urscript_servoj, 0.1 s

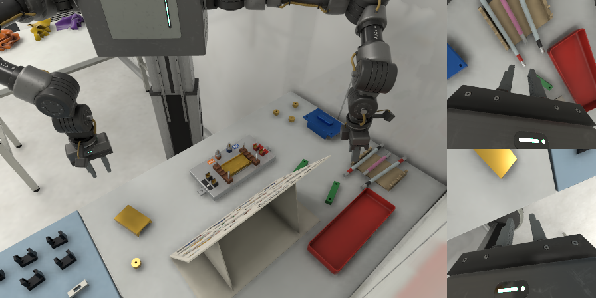R joints 96 15 -123 112 -59 -5 -24, 441 -138 123, 0 0 -100, 46 -89 0, 32. L joints 89 82 -115 95 -65 -13 5, 359 650 108, 2 19 -98, 99 -12 0, 30. Torso joints 883. Base. Camera 980 262 797, -68 -3 -73, -2 100 -2
servoj([1.6832, 0.2684, -2.1501, 1.9588, -1.0214, -0.0940, -0.4225]) # right
rq_move(180) # right
servoj([1.5497, 1.4396, -2.0070, 1.6605, -1.1339, -0.2294, 0.0898]) # left
rq_move(186) # left
set_torso([0.883])
set_base([0.000, 0.000, 0.0000])

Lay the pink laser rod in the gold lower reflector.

servoj([1.6779, 0.2671, -2.1524, 1.9537, -1.0193, -0.0971, -0.4260]) # right
servoj([1.5423, 1.4269, -2.0362, 1.5039, -1.1336, -0.1843, 0.2350]) # left
set_torso([0.885])
